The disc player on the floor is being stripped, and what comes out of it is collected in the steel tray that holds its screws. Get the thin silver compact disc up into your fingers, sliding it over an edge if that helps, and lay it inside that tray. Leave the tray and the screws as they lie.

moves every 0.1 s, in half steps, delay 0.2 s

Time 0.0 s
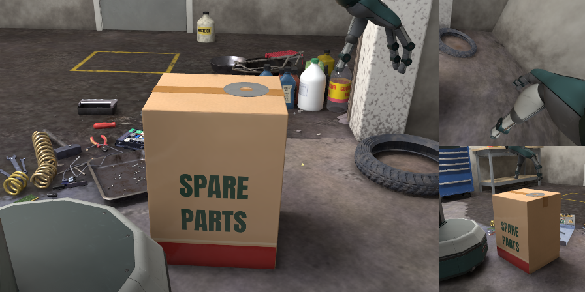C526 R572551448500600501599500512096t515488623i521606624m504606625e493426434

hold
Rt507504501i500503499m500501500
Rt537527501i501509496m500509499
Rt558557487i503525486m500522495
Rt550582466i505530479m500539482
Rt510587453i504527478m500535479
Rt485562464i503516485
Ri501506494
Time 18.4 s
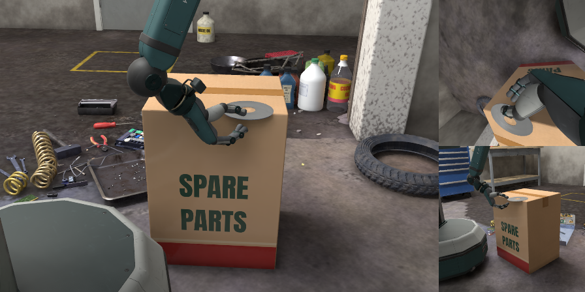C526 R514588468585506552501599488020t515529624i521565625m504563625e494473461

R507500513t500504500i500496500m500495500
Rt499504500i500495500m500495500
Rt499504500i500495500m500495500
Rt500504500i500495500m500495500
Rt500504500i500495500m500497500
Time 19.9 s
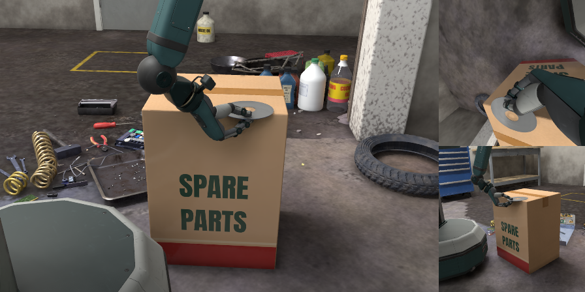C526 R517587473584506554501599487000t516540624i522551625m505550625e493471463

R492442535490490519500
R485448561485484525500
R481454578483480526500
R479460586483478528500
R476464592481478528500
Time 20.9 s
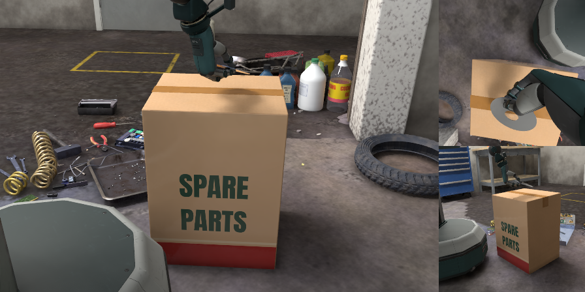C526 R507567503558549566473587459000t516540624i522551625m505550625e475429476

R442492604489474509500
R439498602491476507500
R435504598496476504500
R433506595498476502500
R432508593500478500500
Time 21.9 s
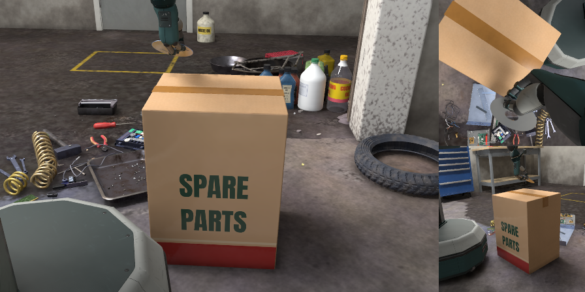C526 R474567555521563575487578438000t516540624i522551625m505550625e448433497

R423524584502482500500
R419526578502482500500
R418530572502482500500
R416534567502482500500
R417540561502484500500
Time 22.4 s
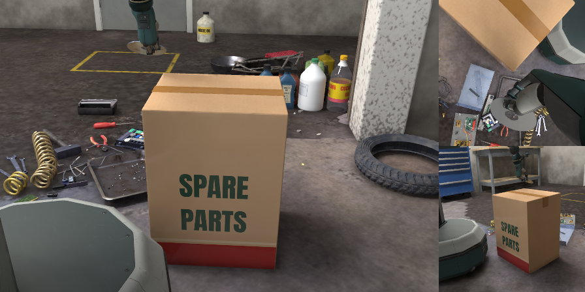C526 R454573577508562578498578438000t516540624i522551625m505550625e435445505

R418544555502484500500
R429538543502486500500
R444530530500490500500
R466518516500494500500
hold
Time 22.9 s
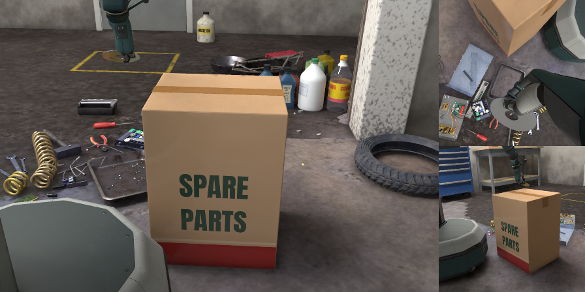C526 R434582591498562578507578438000t516540624i522551625m505550625e424463509

hold
hold
hold
R500502500
R500508500e500508500
R500516500e500514500
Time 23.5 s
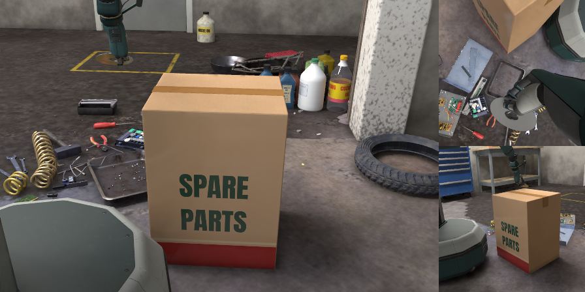C526 R428585594495562578509578439000t516540624i522551625m505550625e422467509

R500522500e500522500
R500528500e500528500
R500536500e500536500
R500544500e500544500
R500550500e500548500
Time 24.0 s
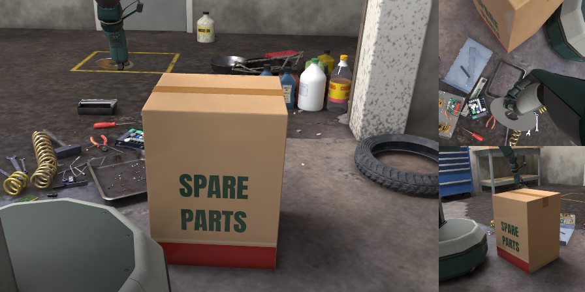C526 R428590594495562578509578439000t516540624i522551625m505550625e422471509

R500554500e500554500
R500556500e500556500
R500554500e500552500
R500546500e500546500
R500542500t503518492i498489495m500492495e500540500
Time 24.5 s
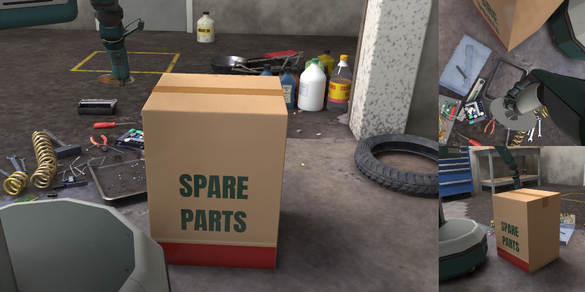C526 R428602594495562578509578439000t516540624i522551625m505550625e422485509

R500546500e500544500
R500548500e500546500
R500546500e500546500
R500544500e500544500
R500546500e500546500
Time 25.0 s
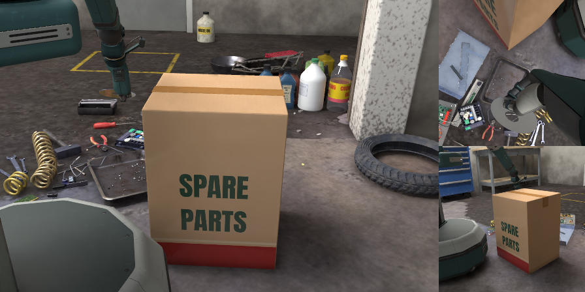C526 R428616594495562578509578439000t516540623i521551625m505550624e422498509

R500548500e500546500
R500548500e500546500
R500544500e500542500
R500544500e500542500
R500544500e500544500
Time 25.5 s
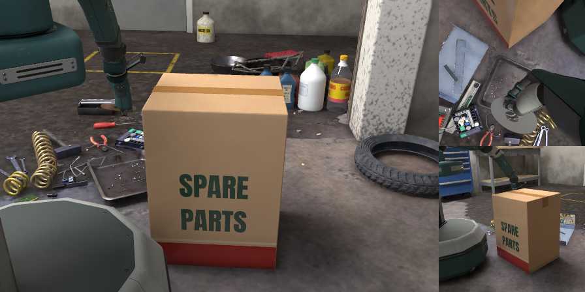C526 R428628594495562578509578439000t516540623i521551625m505550624e422511509

R500546500e500546500
R500546500e500546500
R500546500e500546500
R500548500e500548500
R500546500e500546500
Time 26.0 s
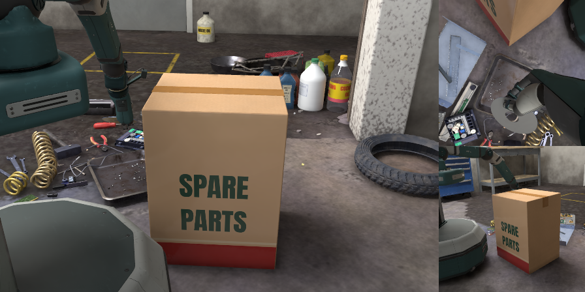C526 R428640594495562578509578439000t516540623i521551625m505550624e422523509

R500548500e500546500
R500546500e500546500
R500546498e500544500
R500542500t502518493m500493497e500542500
R500542500e500542500
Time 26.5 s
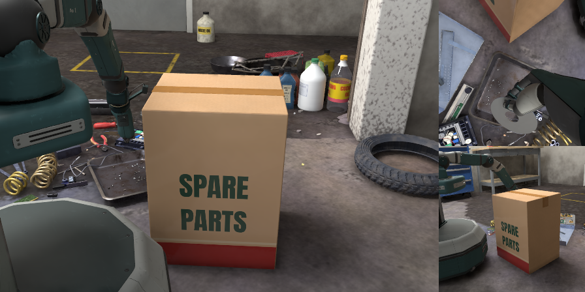C526 R428654594495562578509578439000t516540623i521551625m505550624e422535509

R500544500e500544500
R500544500e500544500
R500542500e500542500
R500536500e500536500
R500530500e500528500
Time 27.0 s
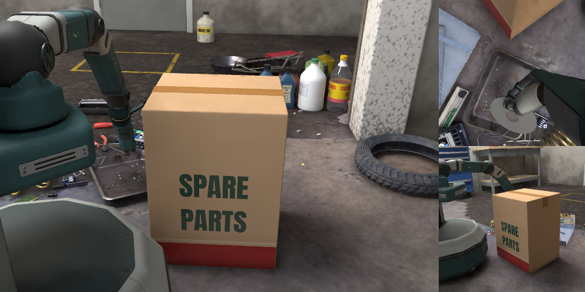C526 R428665594495562578509578439000t516540624i521551625m504550625e422547509

R500522500e500520500
R500514500
hold
hold
hold
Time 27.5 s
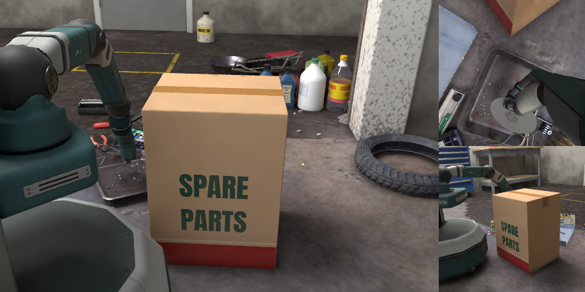C526 R428672594495562578509578439000t516540624i521551625m504550625e422554509

hold
R500512502502500500500
R501524506504500500500
R505540511506500501500
R507548513508502499500t501518493
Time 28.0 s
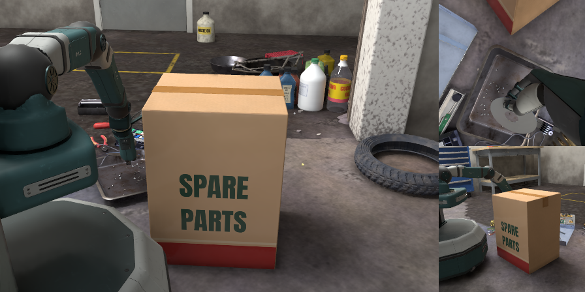C526 R428674594495561579509579439000t516540624i521551625m504550625e422555509

R507552513508502499500
R505548511506500499500
R503540506504500500500
R502530502
R500520502502500500500
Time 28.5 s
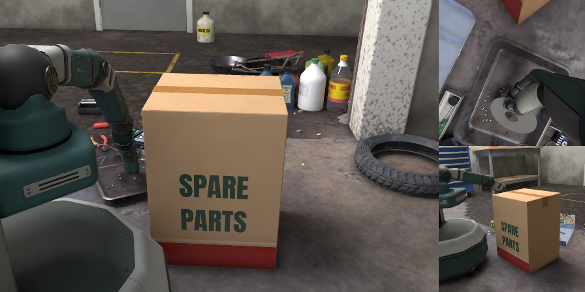C526 R429686597495557582509582443000t515540624i521551625m504550625e422571507

R500514500
hold
hold
hold
hold
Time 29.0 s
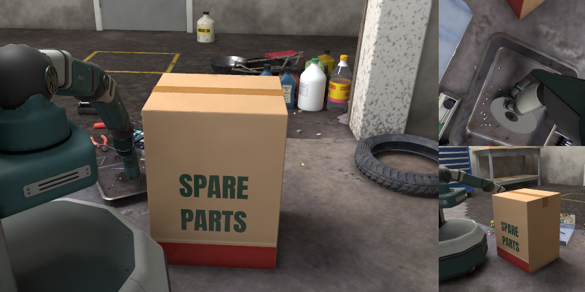C526 R429690598495556583509583444000t515540624i521551625m504550625e422578504

R500500500498500500500t501514495i500492497m500495497
R500502498496500500500t500505498i500497499m500498499
R500502496494500501500t500499500i500501500m500501500
R503500494492502501500t500497500i500503500m500503500
R505502490490502501500t500495500i500505500m500505500
R506502485490500501500t500483500i500518500m500516500
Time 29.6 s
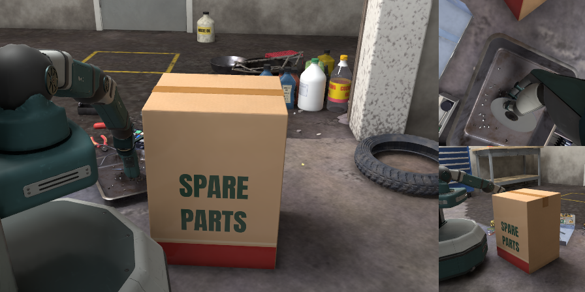C526 R430690597495559581509581441000t515538624i521552625m504551625e422579504

R506504479492500501500t500481500i500519500m501518499
R509502477494502501500t500487500i500515500m500515500
R506500481494502501500t500495500i500507500m500509500
R503500486
R503500492498500500500
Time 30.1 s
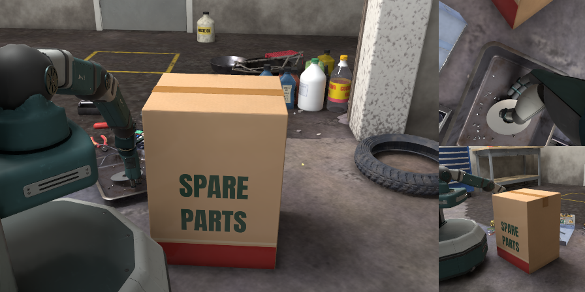C526 R431691592496565576507576435037t515520624i521572625m504571625e423577505

Rm500501500
hold
hold
R500470498t500488500i500512500m500512500
R498436496t500476500i500524500m500522500
R499406490498500500500t500471499i500529499m500526501
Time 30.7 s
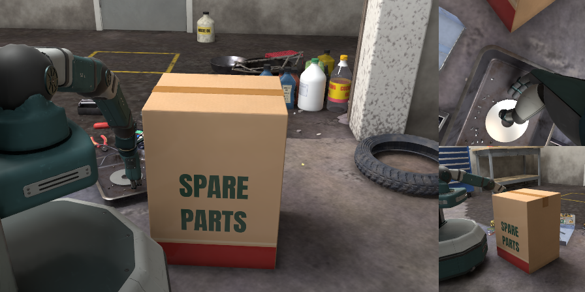C526 R432691591496566575507575434040t515519624i521574625m504574625e423575505

R498398478496500502500t500479498m500521499
R497392468494500501500m500512499
R494394459490500501500
R495396453488500501500
R495400451488500501500
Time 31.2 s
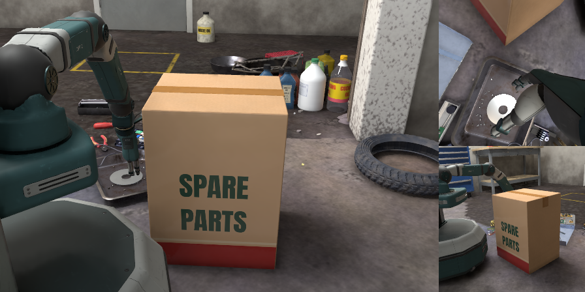C526 R432672587496567574507574434096t515490623i521605624m504603626e424546509

R495414455488500501500
R496434465490500501500
R498462480
R499486492
hold
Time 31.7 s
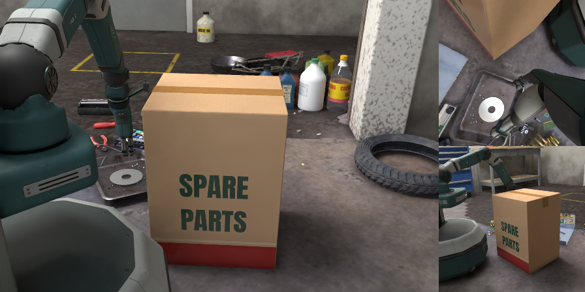C526 R430645574496574568507568427096t515488623i521605624m504606625e423520503

hold
hold
hold
hold
hold
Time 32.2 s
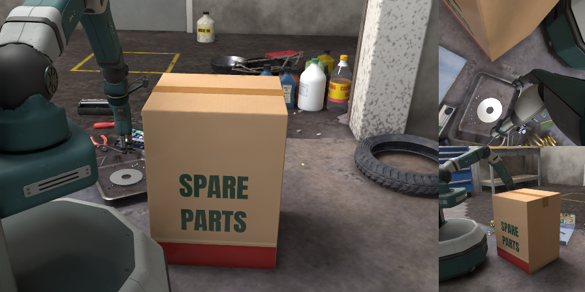C526 R430644573496574567507567426096t515488623i521605624m504606625e423518502

hold
hold
hold
hold
hold
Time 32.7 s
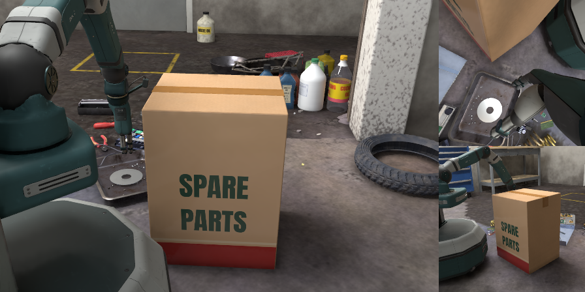C526 R430644573496574567507567426096t515488623i521605624m504606625e423518502

done
